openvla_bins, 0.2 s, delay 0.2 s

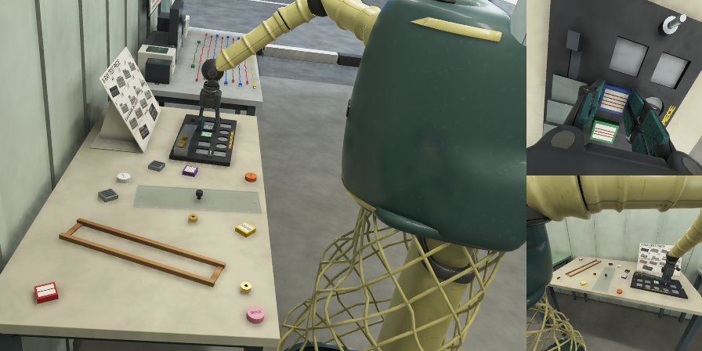R -223 -204 1963, -13 87 48, 99 12 5, 43. Base. Camera 835, 13 -87 -48

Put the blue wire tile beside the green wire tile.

128 128 128 128 128 128 132 128 128 128
